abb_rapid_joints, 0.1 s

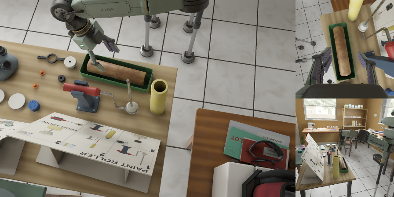R joints -14 113 96 100 79 104 23, 663 -207 909, 14 41 -90, 96 -28 2, 76. Torso joints 618. Base. Camera 1103 5 1790, -33 -5 -94, -16 99 1
MoveAbsJ [-13.7,113.5,95.9,100.5,78.8,103.7,22.8], vmax, fine, tool0;
g_MoveTo 75.7;
Set_torso [618.2];
Set_base [0.0,0.0,0.0];

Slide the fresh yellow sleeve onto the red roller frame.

MoveAbsJ [-20.0,117.3,93.3,105.0,81.6,104.2,33.3], vmax, fine, tool0;
Set_base [0.1,0.1,0.0];
